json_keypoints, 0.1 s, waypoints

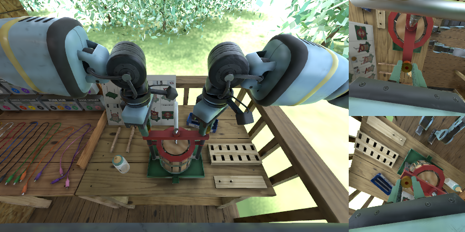R 445 -101 263, 0 0 -100, -69 72 0, 26. L 444 90 264, 0 0 -100, -99 11 0, 26. Base. Head 0 48. Camera 208 0 588, 67 0 -75, 0 -100 0
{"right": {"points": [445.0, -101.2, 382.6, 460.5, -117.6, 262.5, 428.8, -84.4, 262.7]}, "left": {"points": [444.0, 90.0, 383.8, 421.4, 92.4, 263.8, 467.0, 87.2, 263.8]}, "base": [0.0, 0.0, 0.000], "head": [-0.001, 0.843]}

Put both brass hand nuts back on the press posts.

{"right": {"points": [444.7, -103.1, 374.6, 451.5, -110.4, 254.6, 437.8, -95.6, 254.6]}, "left": {"points": [444.2, 89.6, 375.8, 434.2, 91.1, 255.8, 454.2, 88.6, 255.8]}, "base": [-0.3, -0.2, 0.000], "head": [-0.008, 0.843]}
